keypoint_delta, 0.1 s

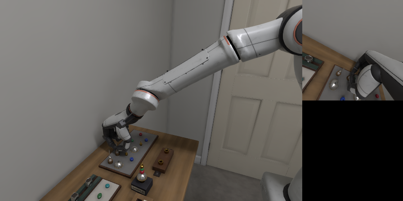R -134 462 577, 0 100 0, -84 0 54, 0, tips 25 53 155, 27 75 157, 9 61 100, -14 57 89, -30 57 81. Camera 497, 0 39 92, 100 -1 0

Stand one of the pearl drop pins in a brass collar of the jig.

R502493500t501505498i501497498m500500495r500501496l501501498
